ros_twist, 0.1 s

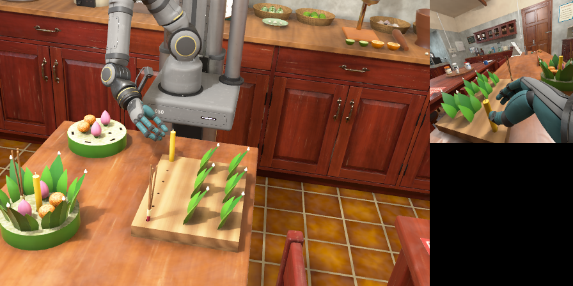R 436 21 111, 9 84 -53, 100 -6 7, 25, tips 13 21 104, 18 58 105, 4 59 105. Camera 1451 230 678, -87 -6 -49, -12 99 9

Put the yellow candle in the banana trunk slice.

twist: {linear: {x: 0.004, y: 0.067, z: -0.040}, angular: {x: 0.00, y: 0.00, z: 0.00}}
gripper: {position: 0.025}
thumb: {thumb_x: 0.000, thumb_y: 0.000, thumb_z: 0.000}
index: {index_x: 0.000, index_y: 0.000, index_z: 0.000}
middle: {middle_x: 0.000, middle_y: 0.000, middle_z: 0.000}
